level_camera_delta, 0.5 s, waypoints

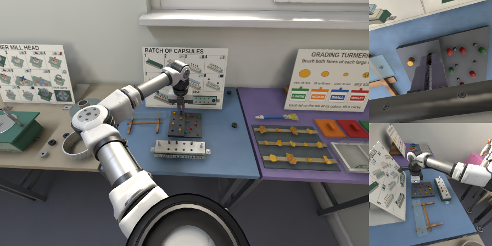R -17 549 551, 0 100 0, 100 0 -5, 6. Base. Camera 592, 0 76 65, 100 0 0

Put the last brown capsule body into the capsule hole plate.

R505439434500500500498
